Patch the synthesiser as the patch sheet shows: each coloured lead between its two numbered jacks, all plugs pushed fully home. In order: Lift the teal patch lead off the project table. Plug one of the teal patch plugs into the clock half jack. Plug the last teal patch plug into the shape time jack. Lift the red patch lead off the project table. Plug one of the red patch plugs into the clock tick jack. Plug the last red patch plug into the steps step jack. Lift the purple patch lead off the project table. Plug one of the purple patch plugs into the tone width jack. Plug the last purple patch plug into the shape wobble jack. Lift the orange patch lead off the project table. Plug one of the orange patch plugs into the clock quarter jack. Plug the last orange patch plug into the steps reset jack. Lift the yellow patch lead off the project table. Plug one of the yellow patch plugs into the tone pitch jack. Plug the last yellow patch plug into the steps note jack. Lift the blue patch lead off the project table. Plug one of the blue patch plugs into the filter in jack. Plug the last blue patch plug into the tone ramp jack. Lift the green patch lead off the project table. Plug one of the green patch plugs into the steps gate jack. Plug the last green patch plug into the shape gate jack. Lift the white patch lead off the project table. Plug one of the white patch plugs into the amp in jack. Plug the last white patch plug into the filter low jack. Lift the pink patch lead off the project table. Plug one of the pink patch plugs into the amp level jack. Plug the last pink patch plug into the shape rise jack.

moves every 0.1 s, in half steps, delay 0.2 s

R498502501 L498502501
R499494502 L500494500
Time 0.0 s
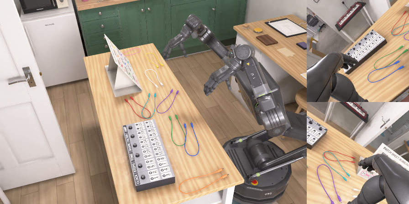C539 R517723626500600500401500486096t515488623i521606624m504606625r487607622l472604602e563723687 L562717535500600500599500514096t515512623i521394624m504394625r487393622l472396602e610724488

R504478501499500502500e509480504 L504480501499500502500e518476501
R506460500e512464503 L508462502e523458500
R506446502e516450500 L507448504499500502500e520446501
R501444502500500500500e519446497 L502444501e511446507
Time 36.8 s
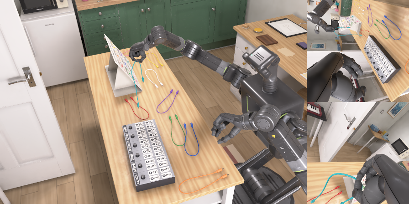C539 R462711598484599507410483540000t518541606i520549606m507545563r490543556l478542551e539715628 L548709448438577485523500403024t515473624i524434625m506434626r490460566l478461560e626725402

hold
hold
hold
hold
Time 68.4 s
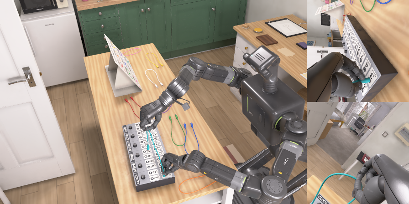C539 R478718471470594484417466456000t518541606i520549606m507545563r490543556l478542551e537704562 L494781466440579487523501403000t510460624i524447625m507446625r490458556l478458551e594750414

L498508499t506494498i499499500m499500498r500500502l500500503
L498502499t505508500i500490500m500492499r500501505l500501505
L498500499t504513501i501487501m500489500r500502509l501502505
L501496502t505515501i501487500m500489500
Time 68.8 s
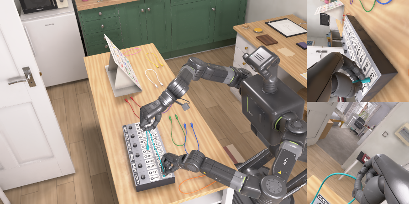C539 R478718471470594484417466456000t518541606i520549606m507545563r490543556l478542551e537704562 L494781465441580486523500403000t511460623i524446625m506444625r490458557l478458552e594750414

L509486505t502509501i500492501m500494501l500500502
L521470506t500503500i499498500r500500502l500500502
L529456507i499501500
R505502506 L544448514t499499500m500501500
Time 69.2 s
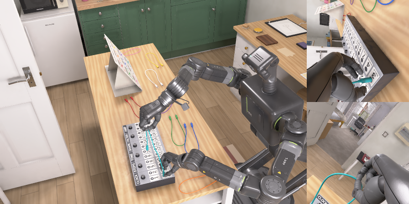C539 R478718471470594484417466456000t518541606i520549606m507545563r490543556l478542551e537704562 L495779465441580486523500403026t516474624i524432625m506433625r490460565l478460557e594749414

R508506507501500498500 L559450525499500502500t500499500i500501500
R515508511 L572462537499500504500l501500501e531472480
R524510516503498497500 L581482548499500504500
R528510519504500495500e501490517 L585496556498500506500l501501501
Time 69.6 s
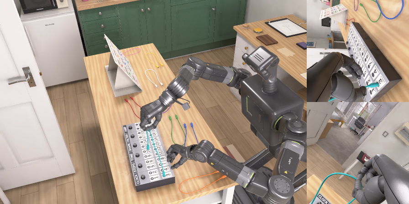C539 R479718471471594484417467456000t518541606i520549606m507545563r490543556l478542551e536704563 L505769469440579486523500403024t515473624i524434625m506434625r490460566l478460558e599745410

R528512517502500494500e501490517 L585504557498500506500
R528512517502500494500 L584504555498500506500
R530512518502500494500 L585504556499500504500
R530510518504500495500 L582504561498500506500
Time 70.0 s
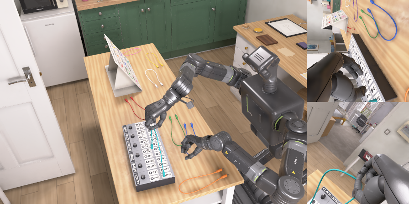C539 R484720474474595486416470455000t518541606i520549606m507545563r490543556l478542551e536702567 L522767480437576485523500403024t515473624i524434625m506434625r490460566l479461559e605742407

R532510518504500495500 L576508565498500506500
R542508521504500493500 L556518576498500506500
R557508526503500490500 L529530584498500508500
R565508528505498489500e505484525 L503542591498500508500e411524558
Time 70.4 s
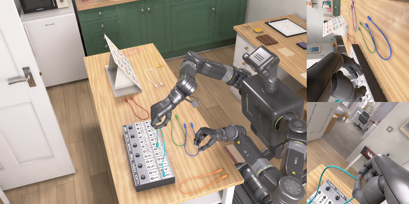C539 R491722478477597488415474454000t518541606i520549606m507545563r490543556l478542551e535701571 L537768493434573484524500403024t515473624i524434625m506434625r490460566l479461559e606742407

R565510528505500489500e507484525 L491544591497500510500
R561514525505500491500e506486521 L488536574
R559524525505500491500 L494524546
R554532523505500491500 L497512522499500502500
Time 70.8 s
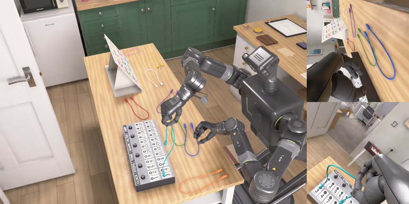C539 R503724483484598491414482453000t518541606i520549606m507545563r490543556l478542551e536699576 L537776511430569482524499403024t515473624i524434625m506434625r490460566l479461559e589748417

R552538522504500493500 L498508514
R545542522504500493500 L498508514
R542544526504498493500 L496510513
R531546528504498493500 L495508511
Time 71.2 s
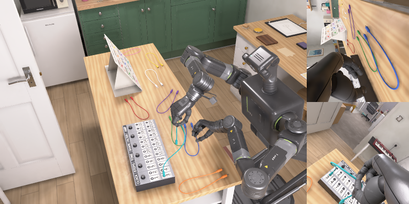C539 R515732489489599494413488453000t518541606i520549606m507545563r490543556l478542551e535699582 L536778516429568482524499403024t515473624i524434625m506434625r490460566l479461559e582751424

R520550531504500493500 L492506506
R507550531505500491500e492514525 L493504504
R499548531504500493500 L491502501
R493546531502500492500 L490502499
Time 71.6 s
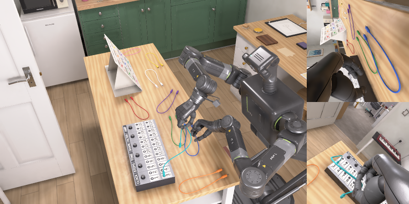C539 R520740494494600497412493452000t518541606i520549606m507545563r490543556l478542551e533702586 L534779517429568482524499403024t515473624i524434625m506434625r490460566l479461559e581752425

R490548532502500492500 L489500496
R487544529504500495500 L484502497
R482538524503500497500 L476500495
R479532514 L471502493
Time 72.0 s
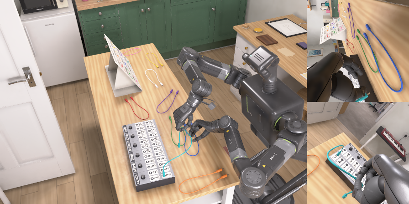C539 R518750501499600499412499452000t518541606i520549606m507545563r490543556l478542551e531706592 L532779517429568482524499403024t515473624i524434625m506434625r490460566l479461559e581752425

R479528508 L469502493
R484524504 L475502494
R491520503
R498518501
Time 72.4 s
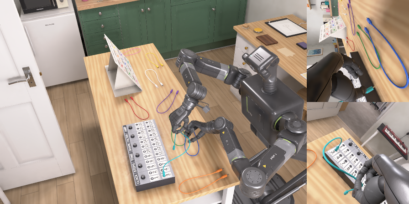C539 R513756503500600500412500452000t518541606i520549606m507545563r490543556l478542551e529711595 L525779515429568481524499403024t515473624i524434625m506434625r490460566l479461559e581751425

R502516501 L502500501
R502516501
R502512501
R502508501
